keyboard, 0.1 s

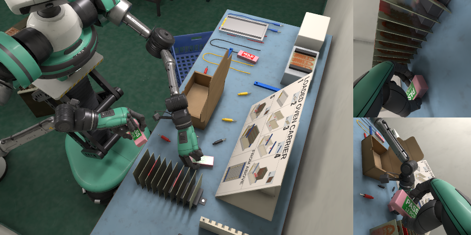R -154 785 493, 51 84 -15, 79 -39 47, 31, tips 15 23 124, 23 70 125, 7 69 124, -10 43 56, -22 42 51. L 45 943 473, 52 85 -12, 21 1 98, 32, tips 16 -25 124, 23 -72 125, 6 -71 125, -10 -40 63, -21 -39 57. Base. Camera 961, -2 82 57, 100 3 0

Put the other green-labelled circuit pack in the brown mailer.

R> x15 L> x15 little -1 1 0
